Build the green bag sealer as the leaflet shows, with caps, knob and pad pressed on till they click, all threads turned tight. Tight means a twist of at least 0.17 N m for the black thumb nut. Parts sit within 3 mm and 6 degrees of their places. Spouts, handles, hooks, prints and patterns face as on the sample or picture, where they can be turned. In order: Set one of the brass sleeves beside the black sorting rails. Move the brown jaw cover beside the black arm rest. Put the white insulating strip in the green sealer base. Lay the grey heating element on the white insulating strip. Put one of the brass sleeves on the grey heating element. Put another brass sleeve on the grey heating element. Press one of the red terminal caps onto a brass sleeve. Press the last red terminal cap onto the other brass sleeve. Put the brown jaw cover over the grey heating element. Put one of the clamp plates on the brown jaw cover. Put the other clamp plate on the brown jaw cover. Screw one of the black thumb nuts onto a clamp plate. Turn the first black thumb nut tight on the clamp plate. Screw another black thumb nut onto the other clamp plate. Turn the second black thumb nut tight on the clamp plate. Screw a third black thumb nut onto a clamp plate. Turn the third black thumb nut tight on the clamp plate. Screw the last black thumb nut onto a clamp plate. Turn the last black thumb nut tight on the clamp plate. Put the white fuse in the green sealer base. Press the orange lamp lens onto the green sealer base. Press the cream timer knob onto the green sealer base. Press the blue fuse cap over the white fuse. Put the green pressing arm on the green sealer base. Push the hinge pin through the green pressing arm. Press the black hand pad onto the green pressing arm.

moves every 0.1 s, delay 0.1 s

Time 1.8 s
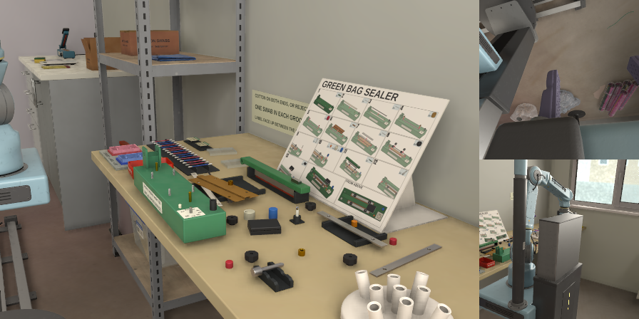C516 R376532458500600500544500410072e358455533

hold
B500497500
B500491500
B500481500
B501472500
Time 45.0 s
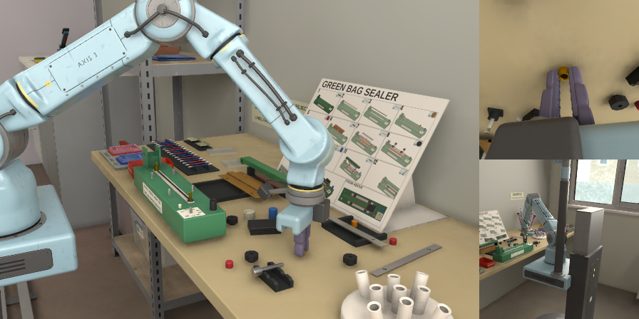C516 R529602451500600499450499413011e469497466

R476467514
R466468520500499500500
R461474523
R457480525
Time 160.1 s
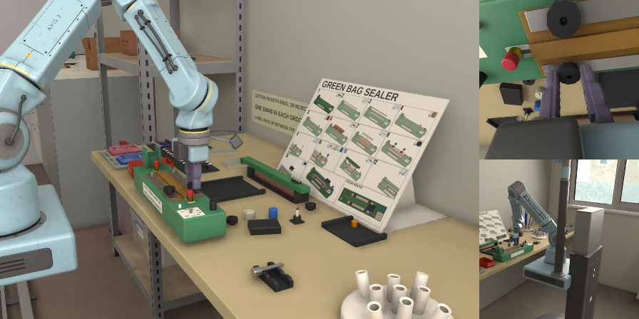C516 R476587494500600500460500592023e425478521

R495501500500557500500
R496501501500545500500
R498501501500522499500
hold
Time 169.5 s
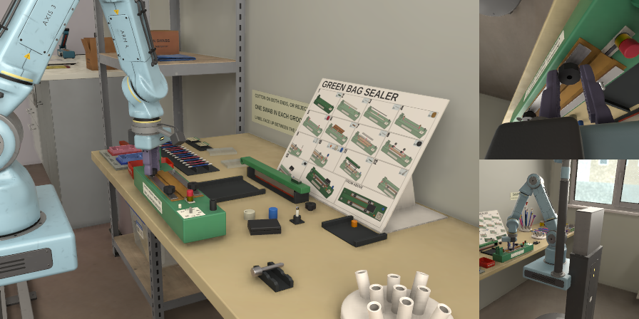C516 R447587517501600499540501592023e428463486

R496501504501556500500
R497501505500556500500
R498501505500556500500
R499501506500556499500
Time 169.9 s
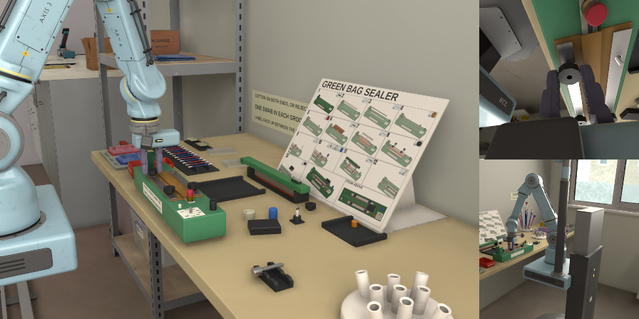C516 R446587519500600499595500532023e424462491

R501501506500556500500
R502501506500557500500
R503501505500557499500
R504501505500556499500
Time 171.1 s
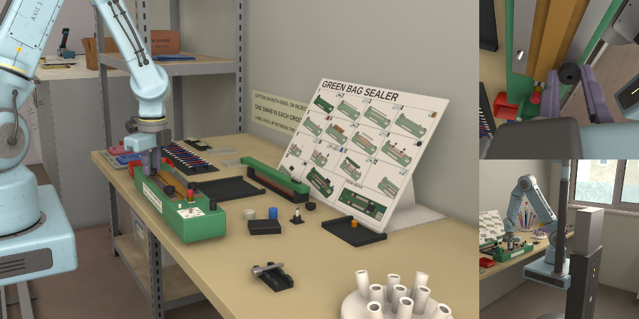C516 R450587522500600500437501422023e410465511

R503501496500556500500
R502501495500556500500
R501501495500556500500
R500501495500556500500
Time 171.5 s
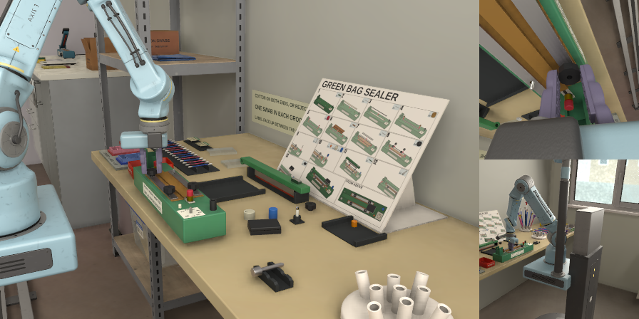C516 R451587520501600500400501497023e405468518

R498501495500555500500
R497501496500555500500
R496501496500556500500
R496501497500556500500
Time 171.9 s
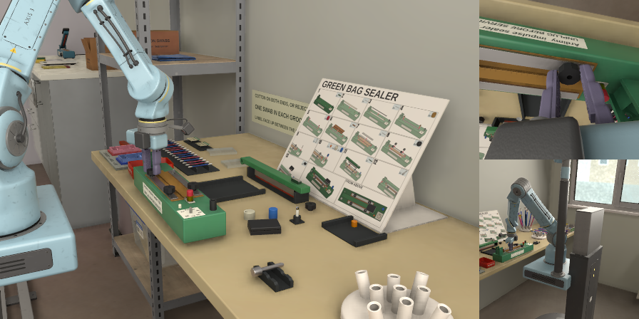C516 R450587518501600500432501573023e399472527

R495501498500556500500
R495501499500552500500
R497501500500532500500
R499501500500510500500
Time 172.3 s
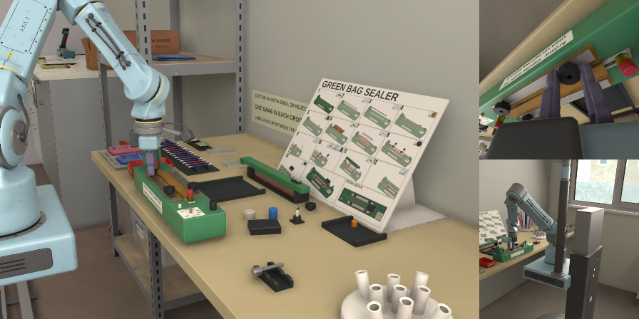C516 R448586517501600500503500600023e391480537

hold
hold
R500501500500500500510
R500501501500500500507
hold
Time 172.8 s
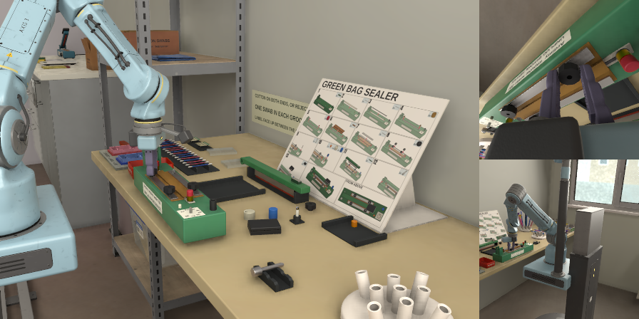C516 R448586517501600500507500600023e390481538

hold
R502501500500486501500
R504500499500464501500
R506500500501449500500
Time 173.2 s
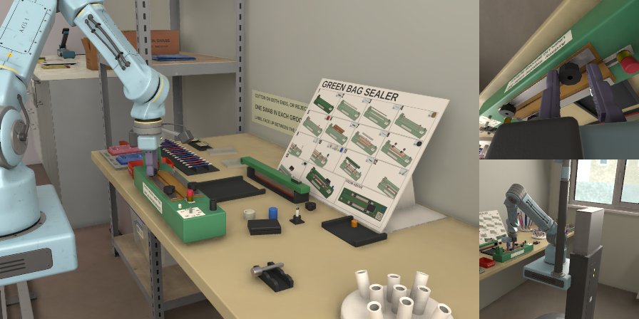C516 R448587517500600500499500600030e391481538

R506499502501445500500
R506499504500444500500
R504500505500445500500
R503500506500445500500
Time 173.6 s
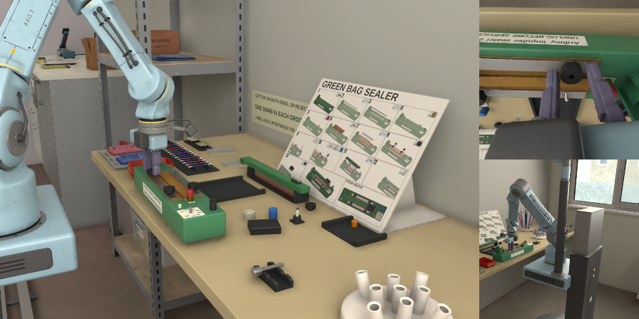C516 R451587518501600500427501568030e399473527

R502500507500444500500
R500500507500444500500
R499500506500446500500
R498500506500445501500
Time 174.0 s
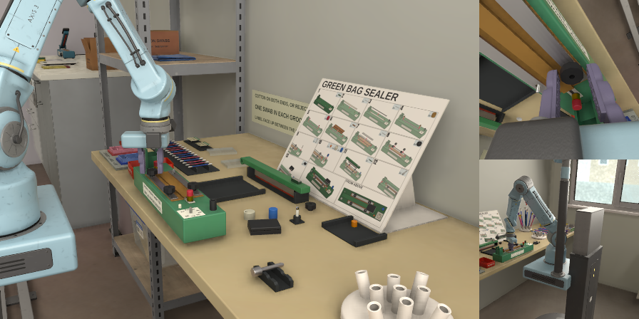C516 R452587521501600500400501490030e405468519

R496500506500445501500
R495500505500445500500
R494500503500445500500
R494500502500446500500
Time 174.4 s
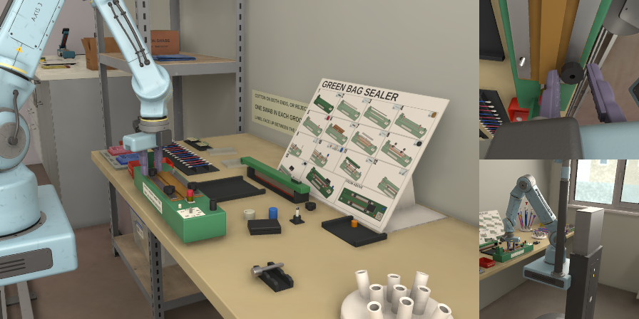C516 R450587523500600500441500419030e410466512

R494500501500445500500
R493500499500445500500
R493500498500446500500
R494500497500445500500
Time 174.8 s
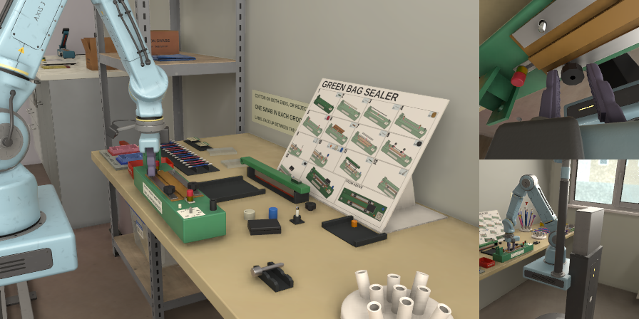C516 R448587524500600500522500402030e414464505

R495500495500445500500
R496500494500446500500
R497500494500445500500
R499500494500445500500
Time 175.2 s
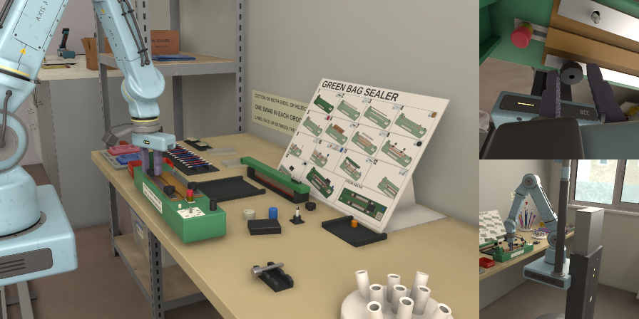C516 R445587522501600500587499451030e418462499

R500500493500445500500
R501500493500445500500
R503500494500445500500e509501487
R504500495500446500500
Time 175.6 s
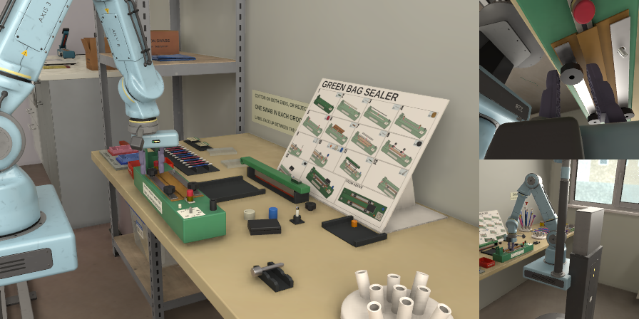C516 R445587519501600500597499524030e423462492

R505500496500445500500
R506500496500445500500
R507500498500445501500
R507500500500445501500
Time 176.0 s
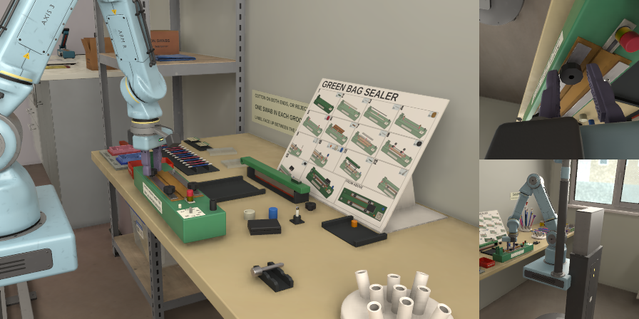C516 R447587517501600500546500589030e428463486

R507500500500445500500
R505500502500453500500
R503500503500467500500
R501500503500482500470
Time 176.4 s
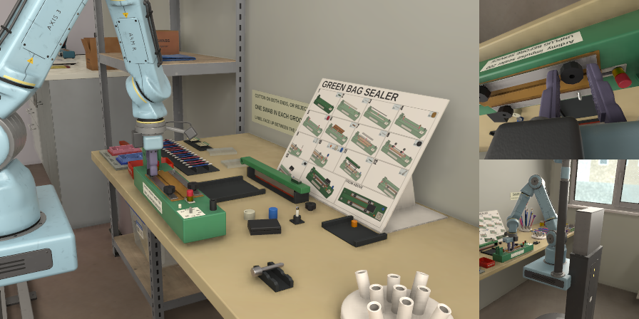C516 R450587517501600499466501594030e434465479

R499500501500493500500
hold
hold
R500501500
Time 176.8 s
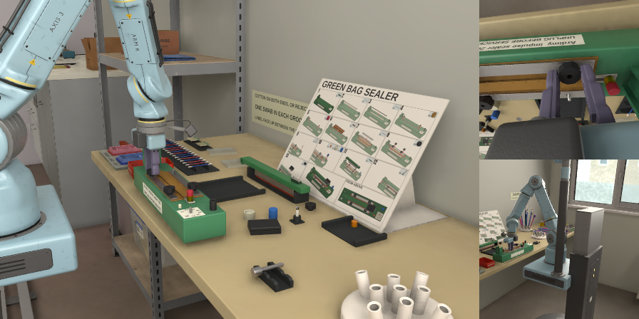C516 R450587518501600499444501583024e436466478

hold
R499501499500513500500
R497501498500536500500
R495501499500552500500
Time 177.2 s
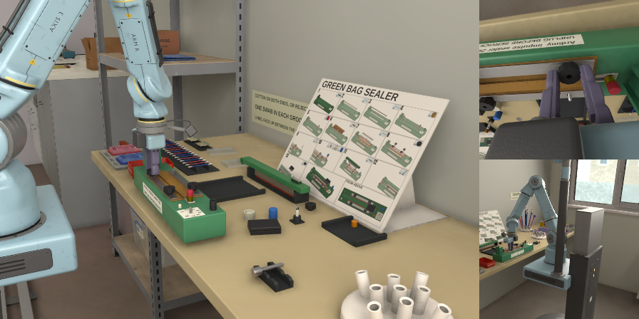C516 R450587518501600499450501587023e435466479

R494501500500557500500
R494501501501558500500
R494501502501558500500e485496518
R495501503500558500500e485497519
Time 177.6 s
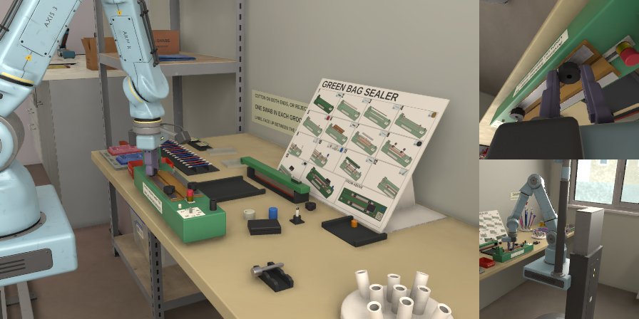C516 R448587517501600499530500595023e429464485

R496501504500557500500
R497501505500557500500
R498501506500557500500
R499501506500558500500
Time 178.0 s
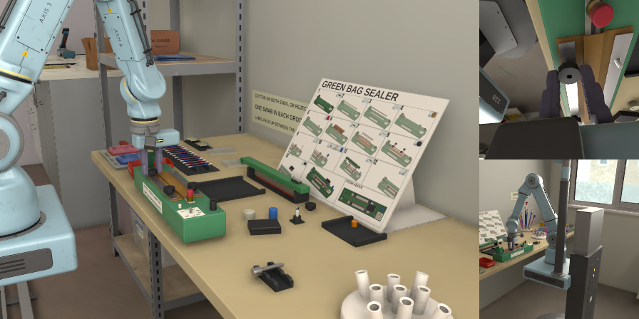C516 R446587519500600500592500539023e423462492

R500501507500558500500
R502501506500557500500
R503501506500557500500
R504501505500558500500
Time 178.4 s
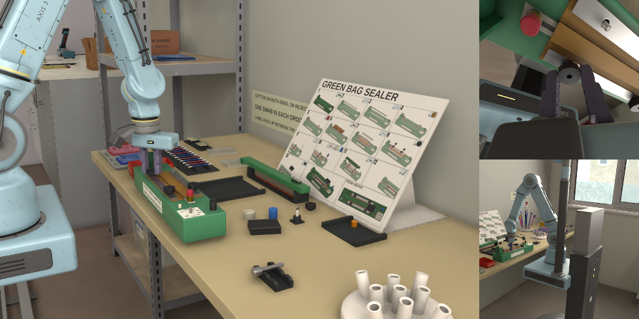C516 R446587521500600500589500455023e418462498

R505501504500557500500
R506501503500557500500
R506501502500557500500
R506501500500558500500
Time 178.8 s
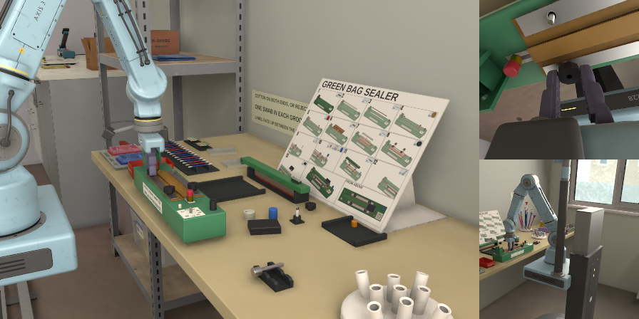C516 R447587523500600500523500403023e414463504

R506501499500558500500
R506501498500557500500
R505501497500557500500e488507520
R504501496500557500500e488508520
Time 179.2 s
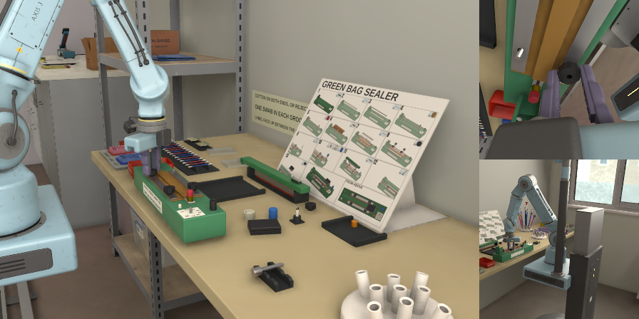C516 R450587523501600500441501420023e410465511

R503501495500558500500
R502501494500558500500
R501501494500557500500
R499501494500556500500
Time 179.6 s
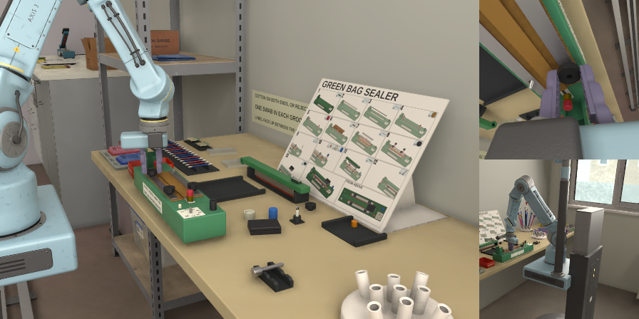C516 R451587521501600500400501494023e405468519

R498501495500557500500
R497501495500558501500
R496501496500558500500
R495501497500558500500
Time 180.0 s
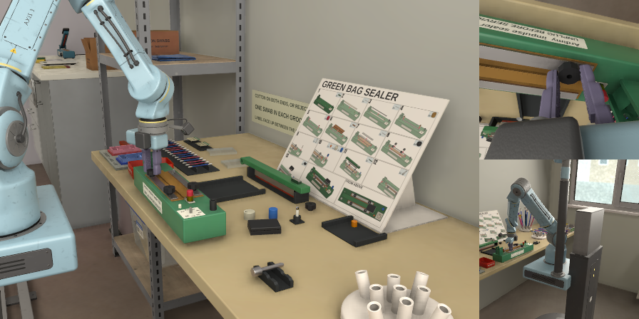C516 R450587518501600500430500572023e398473528

R494501498500557500500
R495501499500544500500
R498501500500521500500
hold
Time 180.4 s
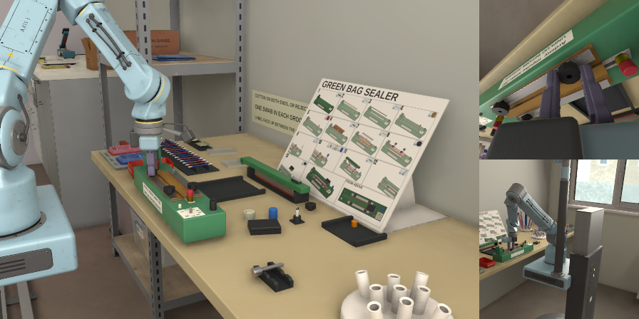C516 R448587517501600500502500600023e391481538

hold
R500501500500500500510
R500501500500500500507
hold
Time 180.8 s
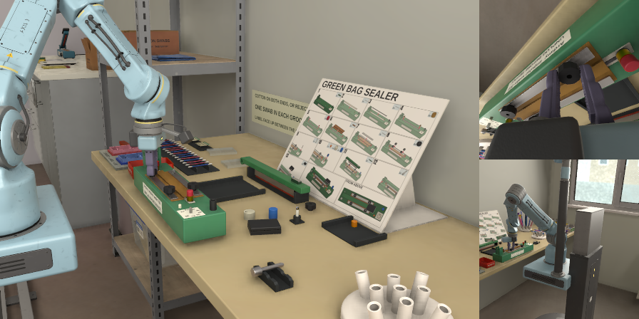C516 R448587517501600500507500600023e390482539

hold
R500500501500496500500
R503500500500476500500
R505500500500455500500
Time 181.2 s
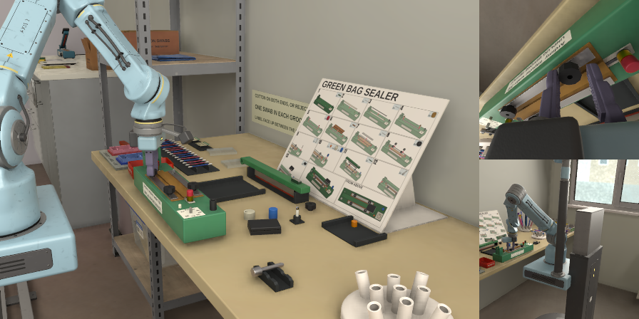C516 R448587517501600500506500600030e391482538

R507500501500445500500
R506499503500444500500
R505499505500445500500
R503500506500444500500
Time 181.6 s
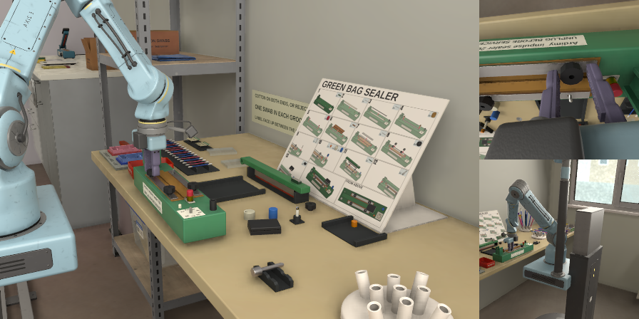C516 R451587518501600500435501576030e398474529

R502500506500444501500
R501500506500445501500
R500500506500445500500
R498500506501445500500
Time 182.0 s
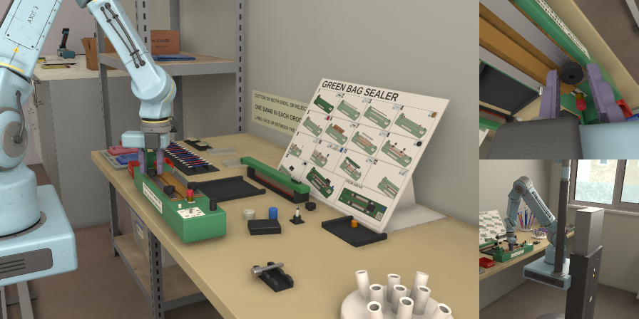C516 R452587520500600500401500511030e405469520

R497500506500445500500
R496500505500445500500
R494500505500444500500
R494500503500445500500
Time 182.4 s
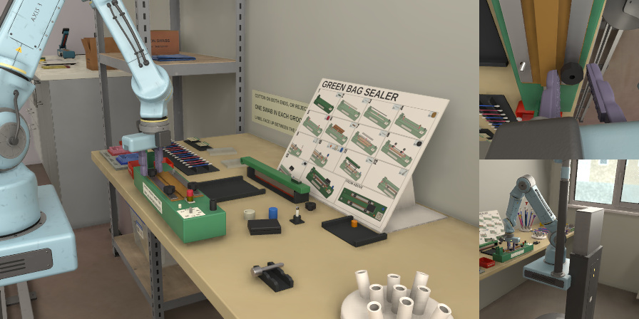C516 R451587523501600500434501425030e410466512

R494500501500446500500
R493500499500445500500
R493500498500445500500
R494500498500445500500
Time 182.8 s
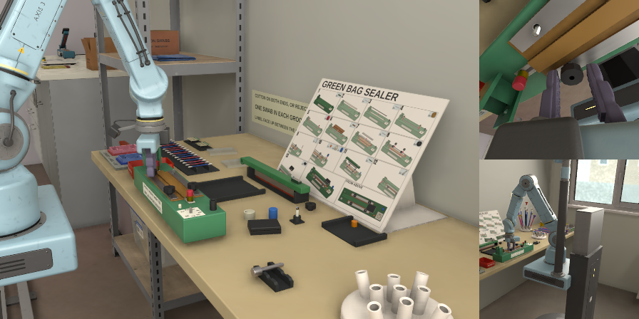C516 R448587524501600500502500400030e414464506

R495500496499445500500
R495500495500444500500
R497500494500445500500
R499500493500445500500
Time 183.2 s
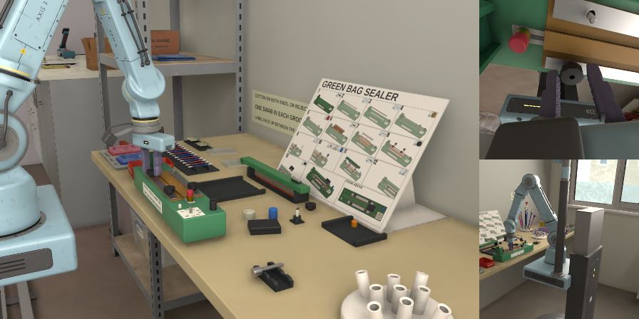C516 R446587522500600500577499436030e418463499

R499500494500445500500
R500500493500444500500
R502500493500444500500
R504500494500446500500
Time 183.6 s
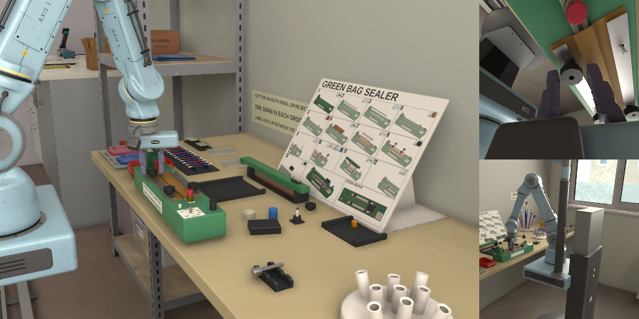C516 R445587519501600500596499527030e422462493

R505500496500445500500
R506500497500445500500e512502486
R506500497500445500500e512503486
R506500498500445501500e514504485
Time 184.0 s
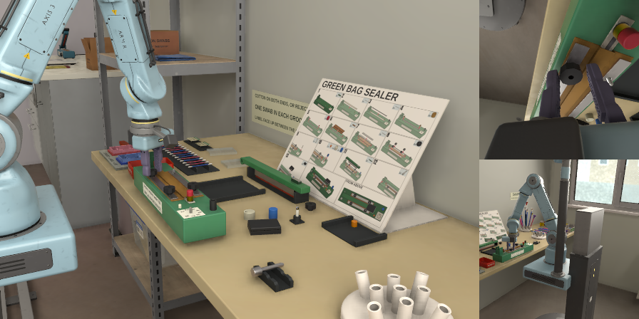C516 R447587517501600499553500585030e428463486

R507500500500445501500
R507500502500447500500
R504500503500460500500
R501500504500474500470
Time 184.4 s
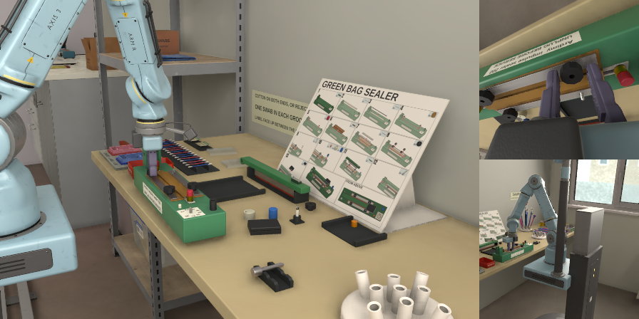C516 R450587517501600499463501593030e434465480

R500500502500487500500
hold
hold
hold
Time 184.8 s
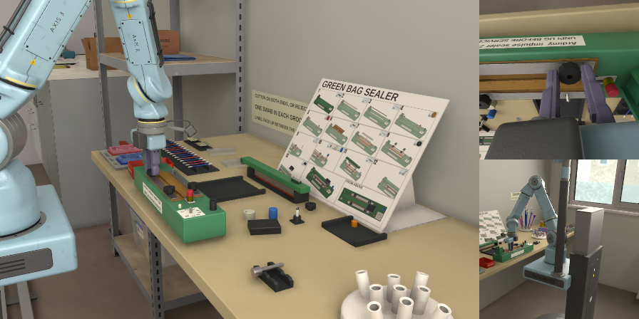C516 R450587518501600499441501581024e436466479

hold
R500500500500504500500
R498501499500525500500
R496501498500547500500
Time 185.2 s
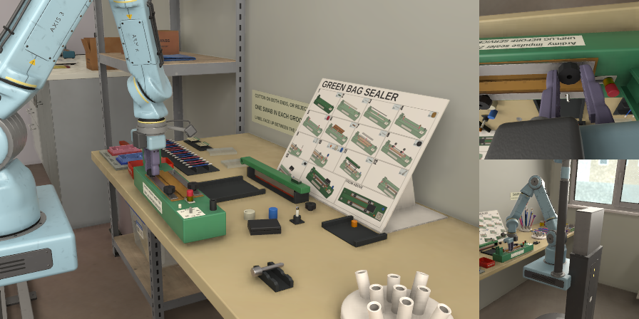C516 R450587518501600499443501582023e436466479

R495501499500557500500
R494501500500558500500
R494501501500559500500
R495501503500558500500
